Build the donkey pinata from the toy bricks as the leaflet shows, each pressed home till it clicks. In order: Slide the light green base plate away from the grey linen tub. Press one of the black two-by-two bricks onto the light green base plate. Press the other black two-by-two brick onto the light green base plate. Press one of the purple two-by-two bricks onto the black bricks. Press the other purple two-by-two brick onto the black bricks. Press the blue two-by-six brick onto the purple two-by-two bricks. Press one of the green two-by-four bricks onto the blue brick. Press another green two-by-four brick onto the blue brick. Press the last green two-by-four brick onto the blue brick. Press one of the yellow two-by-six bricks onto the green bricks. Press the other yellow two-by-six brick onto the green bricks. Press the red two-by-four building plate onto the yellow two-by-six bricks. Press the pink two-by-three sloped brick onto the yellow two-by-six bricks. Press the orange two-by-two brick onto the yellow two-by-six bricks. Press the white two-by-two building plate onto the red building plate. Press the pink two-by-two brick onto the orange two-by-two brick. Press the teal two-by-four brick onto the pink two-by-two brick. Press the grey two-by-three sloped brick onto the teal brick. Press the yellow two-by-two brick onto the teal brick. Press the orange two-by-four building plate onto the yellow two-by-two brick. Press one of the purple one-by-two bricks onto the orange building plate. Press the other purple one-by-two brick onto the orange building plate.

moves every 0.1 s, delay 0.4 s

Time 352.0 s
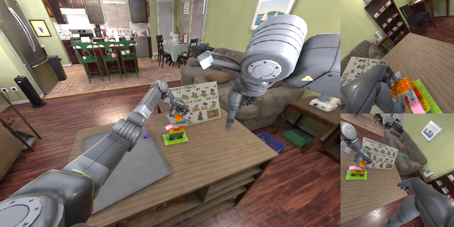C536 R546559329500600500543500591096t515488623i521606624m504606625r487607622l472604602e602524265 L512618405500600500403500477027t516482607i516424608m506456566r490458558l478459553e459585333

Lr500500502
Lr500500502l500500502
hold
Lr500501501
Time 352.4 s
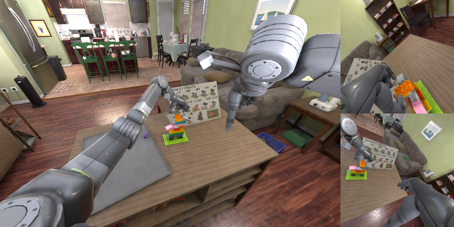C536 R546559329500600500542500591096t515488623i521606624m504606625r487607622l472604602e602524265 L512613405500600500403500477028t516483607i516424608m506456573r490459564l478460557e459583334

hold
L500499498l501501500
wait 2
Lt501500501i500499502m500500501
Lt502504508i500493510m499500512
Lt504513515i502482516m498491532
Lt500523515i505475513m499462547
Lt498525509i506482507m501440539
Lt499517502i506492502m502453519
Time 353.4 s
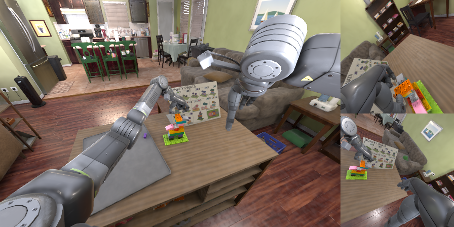C536 R546559329500600500542500591096t515488623i521606624m504606625r487607622l472604602e602524265 L512613405500600500403500477028t516483607i516424608m506456574r490460566l479461559e459583333

Lt498507500i504496500m502472503
Lt499503499m500489499
Lt498501500m500493500
hold
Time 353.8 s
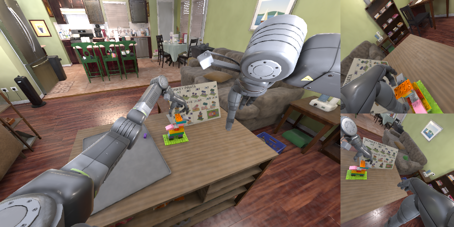C536 R546559329500600500542500591096t515488623i521606624m504606625r487607622l472604602e602524265 L512613405500600500403500477078t517504624i520398624m504425622r490460566l479461559e459583333

L500493498t499493502i500506501m500507500
L500484498t500488501i500511501m500512500
L500475498t500486501i500512501m500511500
L501473498i500511500m500511500
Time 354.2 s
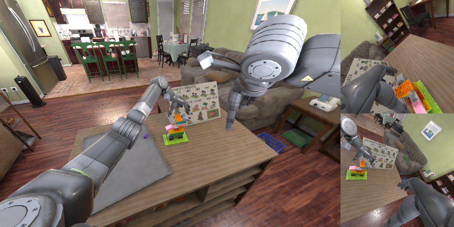C536 R546559329500600500542500591096t515488623i521606624m504606625r487607622l472604602e602524265 L512613405500600500403500477096t516512623i524394624m506395625r490460566l479461559e459583333

L501478498i500511500m500512500
L500488498i500511500m500512500
L500495498t500499498i500511500m500512500
Lt500493500i500511500m500512500
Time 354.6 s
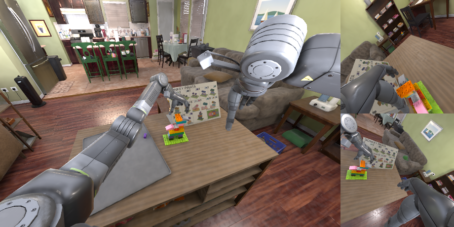C536 R546559329500600500542500591096t515488623i521606624m504606625r487607622l472604602e602524265 L512609405500600500403500477083t515503624i524405626m506405626r490460566l479461559e459581334

Lt500489500i500512500m500512500
Lt500489500i500506500m500506500
Lt500491500i500506500m500505500
Lt500490500
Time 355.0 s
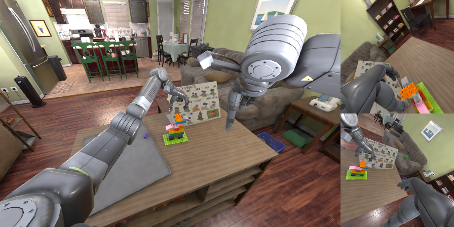C536 R546559329500600500542500591096t515488623i521606624m504606625r487607622l472604602e602524265 L512603405500600500403500477063t515496625i524418626m506418626r490460566l479461559e459578335

Lt500496499i500504499m500504499
Lt501481496i499511498m500510497r500500498l500499498
Lt500497500i500500499m501500500r499500500l500499500
Lt501492498i499503499m500502499 B497501497
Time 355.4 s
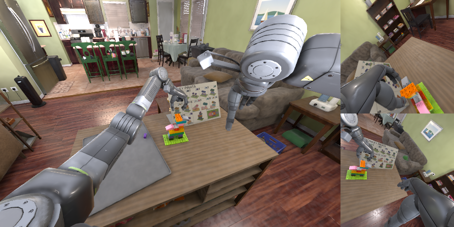C536 R546559329500600500543500591096t515488623i521606624m504606625r487607622l472604602e602524265 L512603405500600500403500477041t515485625i524429626m506429626r490460566l479461559e460578335

Lt500505501i500494501m500495501r500500501l500500501 B492503492
Lt500503501 B486505486
Lm500497501 B481507479
B475509473
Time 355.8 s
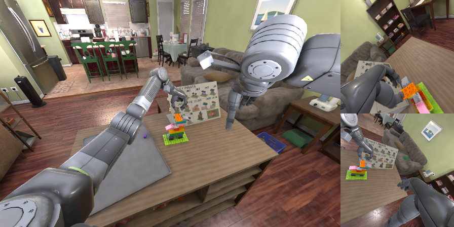C536 R546559329500600500542500591096t515488623i521606624m504606625r487607622l472604602e602524265 L512603405500600500403500477019t515471623i523437624m506436624r490460565l479461558e460578335

B470511468
B464513463
B460515457
B455517452
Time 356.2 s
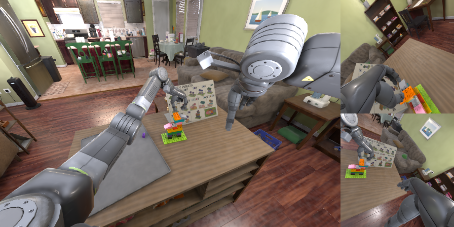C536 R546559329500600499543500591096t515488623i521606624m504606625r487607622l472604602e602523264 L511603404500600500403500477029t515475624i523431625m506432625r490460566l479461559e458579334

B451519447
B447521443
B444522439
B440523436
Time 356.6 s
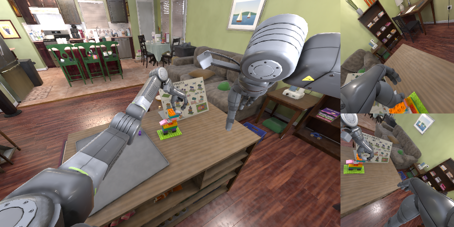C536 R546559329500600500542500591096t515488623i521606624m504606625r487607622l472604602e602523265 L512603404500600500403500477029t515475624i523431625m506431625r490460566l479461559e459579334

L499499499 B438525433
B435527430
B434528427
B432528426
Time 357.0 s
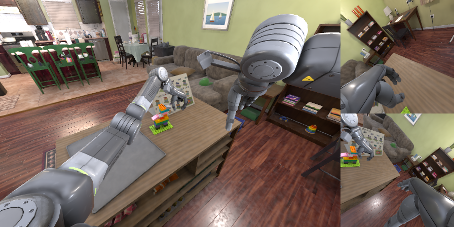C536 R546559329500600500542500591096t515488623i521606624m504606625r487607622l472604602e602523265 L512603405500600500403500477029t515475624i523431625m506431625r490460566l479461559e459579335

B430528424
B429529423
B430529423
B429529423
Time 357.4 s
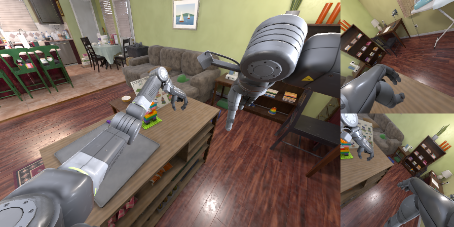C536 R546559329500600500542500591096t515488623i521606624m504606625r487607622l472604602e602524265 L512603405500600500403500477029t515475624i523431625m506431625r490460566l479461559e459578335

B431528425
B431529425
B432528426
B434527429
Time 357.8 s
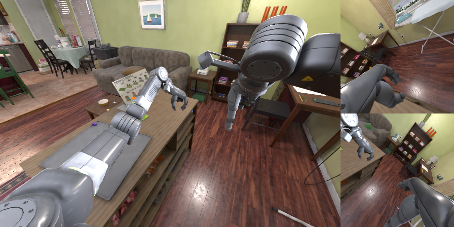C536 R546559329500600500542500591096t515488623i521606624m504606625r487607622l472604602e602524266 L512603405500600500403500477029t515475624i523431625m506431625r490460566l479461559e459578335

B437525432
B440524435
B444522439
B446522442
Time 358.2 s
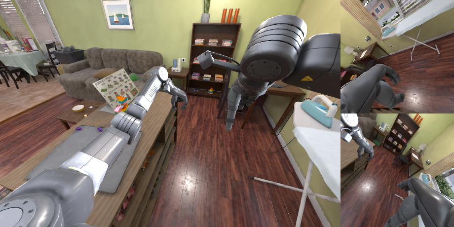C536 R546559330500600500542500591096t515488623i521606624m504606625r487607622l472604602e602524266 L512603405500600500403500477029t515475624i523431625m506431625r490460566l479461559e459578335

B451519447
B454518451
B459515456
B463514461
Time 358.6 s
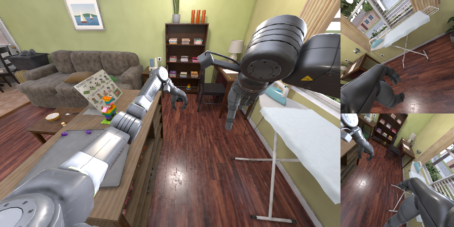C536 R546559330500600500542500591096t515488623i521606624m504606625r487607622l472604602e602524266 L512603405500600500403500477029t515475624i523431625m506431625r490460566l479461559e460578336

B469511467
B475509473
B480507478
B485505484
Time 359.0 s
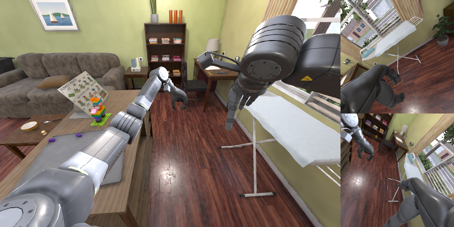C536 R546559330500600500542500591096t515488623i521606624m504606625r487607622l472604602e603524266 L512603405500600500403500477029t515475624i523431625m506431625r490460566l479461559e460578335

B491503490
hold
hold
hold
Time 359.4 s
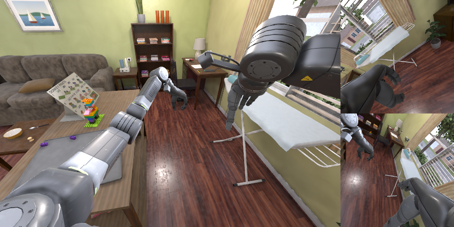C536 R546559330500600500543500591096t515488623i521606624m504606625r487607622l472604602e603524266 L512603405500600500403500477029t515475624i523431625m506431625r490460566l479461559e460578336

hold
hold
hold
B498503501
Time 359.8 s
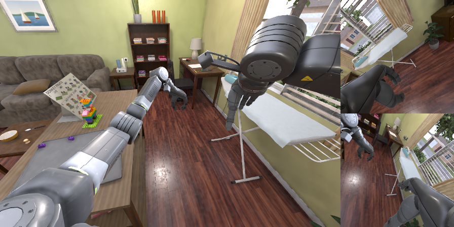C536 R546559330500600500542500591096t515488623i521606624m504606625r487607622l472604602e603524266 L512603405500600500403500477029t515475624i523431625m506431625r490460566l479461559e460578335

B494511502
B488522504
B482533506
R492498499 B477542509
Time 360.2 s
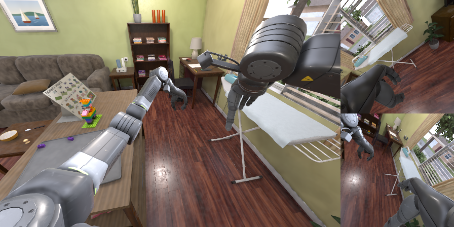C536 R546559329500600500543500591096t515488623i521606624m504606625r487607622l472604602e602524265 L512603405500600500403500477029t515475624i523431625m506431625r490460566l479461559e459578335

B473550510
B470555511
B468558511
B467559510
